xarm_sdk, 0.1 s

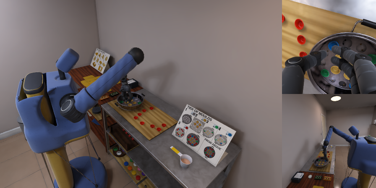R 606 97 124, 11 -22 -97, -42 87 -24, 10, tips 0 -17 176, 15 15 178, -15 16 178. Base. Camera 60 -1252 1093, 39 76 -52, 90 -44 2
arm.set_servo_cartesian([605.9, 96.8, 124.3, -166.0, 0.1, -154.1])
arm.set_gripper_position(56)
arm.move_thumb(0.0, -17.0, 176.4)
arm.move_index(15.2, 15.4, 177.6)
arm.move_middle(-15.2, 15.6, 178.0)
base.move(0.0, 0.0, 0.0)

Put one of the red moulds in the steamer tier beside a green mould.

arm.set_servo_cartesian([607.7, 59.7, 148.5, -166.0, -0.2, -154.2])
arm.move_thumb(0.0, -17.1, 176.4)
arm.move_index(15.2, 15.5, 177.6)
arm.move_middle(-15.2, 15.2, 178.0)
base.move(0.0, 0.1, 0.0)
